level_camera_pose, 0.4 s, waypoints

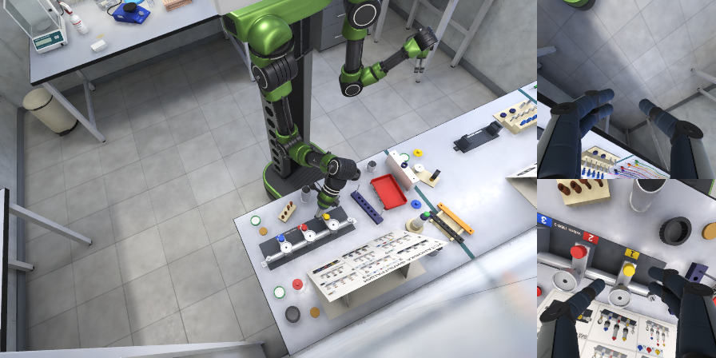R 113 1090 448, 0 100 0, 64 0 77, 59, tips 0 -39 146, 12 38 147, -12 38 147. L 636 1065 1179, 19 98 5, 30 -11 95, 34, tips 0 26 145, 12 -25 146, -12 -25 146. Base. Camera 1218, -9 87 48, 99 10 0
R528773362500600500564500577059t500500500i500500500m500500500 L659766545519598505530489595034t500500500i500500500m500500500 B500500500

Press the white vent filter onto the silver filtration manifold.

R532773362500600500564500577060 Lt500499500i500499500 B500499500
